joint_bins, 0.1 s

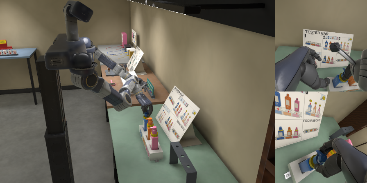R joints -38 52 -42 46 -1 -108 116, 457 115 1022, 1 0 -100, 58 -81 1, 23, tips 16 27 124, 24 65 125, 6 65 125, -10 43 56, -22 42 51. L joints 88 91 -127 105 1 13 132, 443 267 1128, 13 -73 -67, -99 -17 0, 37, tips 15 -11 124, 15 -83 125, 6 -43 74, -10 -41 66, -22 -39 59. Torso joints 792. Base. Camera 126 -1352 1797, 17 91 -38, 98 -18 -1

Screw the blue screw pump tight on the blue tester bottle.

128 128 128 128 128 128 128 24 127 121 130 129 132 129 128 131 129 128 128 128 128 128 128 128 128 128 128 128 128 128 100 128 128 128 128 128 128 128 128 128 128 128 128 128 128 128 128 128 128 128
